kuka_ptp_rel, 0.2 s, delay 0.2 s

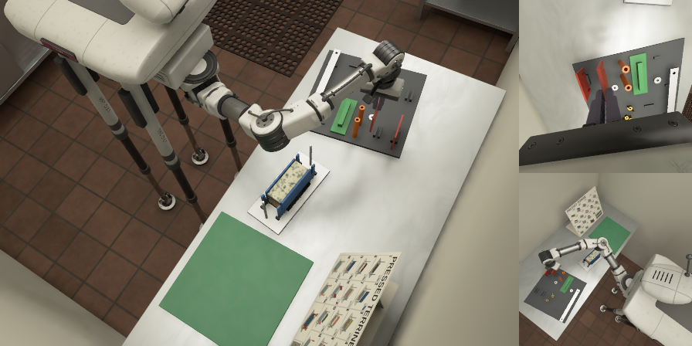R joints 22 110 -82 85 108 -100 -34, 745 210 203, 1 0 -100, -99 -16 -1, 5. Torso joints 627. Base. Camera 964 -615 1416, -30 33 -89, 85 53 -9

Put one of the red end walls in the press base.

PTP_REL {A1 2.84, A2 0.02, A3 2.75, A4 2.52, A5 0.32, A6 -1.69, A7 -7.15}
GRIP(0.1)
SET_torso({t1 0.8})
